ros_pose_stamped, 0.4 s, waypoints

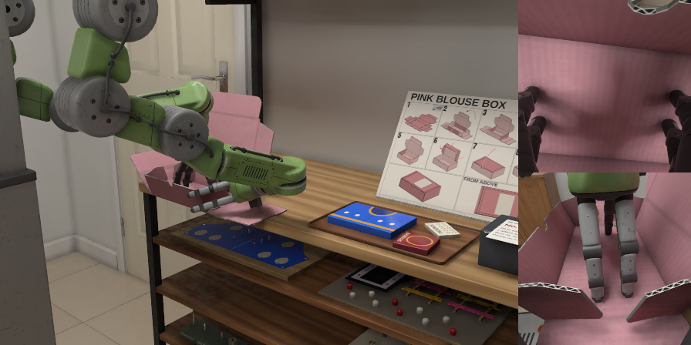R 464 -44 811, 6 93 -37, 100 -7 0, 126, tips 18 -100 127, 18 113 118, -18 103 128, -18 -102 129. L 469 37 794, 1 0 -100, -6 100 0, 126, tips 18 75 146, 18 -75 146, -18 -75 146, -18 75 146. Base. Camera -516 -1045 1266, 72 64 -28, 66 -75 -1
right_pose: {position: {x: 0.4639, y: -0.0437, z: 0.8114}, orientation: {x: -0.604, y: -0.566, z: -0.410, w: 0.383}}
right_gripper: {position: 0.1261}
right_thumb: {thumb_x: 0.0180, thumb_y: -0.1003, thumb_z: 0.1271}
right_index: {index_x: 0.0184, index_y: 0.1125, index_z: 0.1183}
right_middle: {middle_x: -0.0184, middle_y: 0.1032, middle_z: 0.1281}
right_ring: {ring_x: -0.0184, ring_y: -0.1017, ring_z: 0.1289}
left_pose: {position: {x: 0.4693, y: 0.0372, z: 0.7941}, orientation: {x: -0.030, y: 1.000, z: 0.000, w: 0.007}}
left_gripper: {position: 0.1261}
left_thumb: {thumb_x: 0.0181, thumb_y: 0.0751, thumb_z: 0.1459}
left_index: {index_x: 0.0184, index_y: -0.0751, index_z: 0.1459}
left_middle: {middle_x: -0.0184, middle_y: -0.0745, middle_z: 0.1463}
left_ring: {ring_x: -0.0184, ring_y: 0.0746, ring_z: 0.1465}
base: {forward: 0.0000, left: 0.0000, turn_left: 0.000}

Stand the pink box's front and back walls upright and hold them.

right_pose: {position: {x: 0.4669, y: -0.0421, z: 0.8120}, orientation: {x: -0.603, y: -0.569, z: -0.408, w: 0.382}}
right_thumb: {thumb_x: 0.0186, thumb_y: -0.1003, thumb_z: 0.1276}
right_index: {index_x: 0.0184, index_y: 0.1064, index_z: 0.1208}
right_middle: {middle_x: -0.0184, middle_y: 0.0993, middle_z: 0.1301}
right_ring: {ring_x: -0.0184, ring_y: -0.0991, ring_z: 0.1306}
left_pose: {position: {x: 0.4652, y: 0.0379, z: 0.7800}, orientation: {x: -0.023, y: 1.000, z: 0.000, w: 0.002}}
left_gripper: {position: 0.1190}
left_thumb: {thumb_x: 0.0171, thumb_y: 0.0651, thumb_z: 0.1498}
left_index: {index_x: 0.0184, index_y: -0.0677, index_z: 0.1490}
left_middle: {middle_x: -0.0184, middle_y: -0.0710, middle_z: 0.1483}
left_ring: {ring_x: -0.0184, ring_y: 0.0678, ring_z: 0.1491}
base: {forward: 0.0001, left: 0.0000, turn_left: 0.000}
